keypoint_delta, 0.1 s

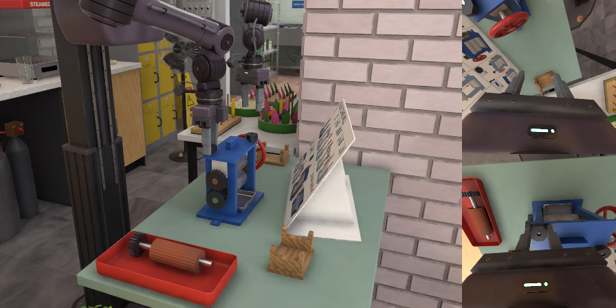R -54 355 1008, 0 100 0, 35 0 94, 32. L 67 311 1297, 0 100 0, -59 0 81, 60. Base. Camera 552, 0 35 94, 100 0 0

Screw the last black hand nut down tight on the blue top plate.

R501500498510501533488501473 L500500500 B500500500
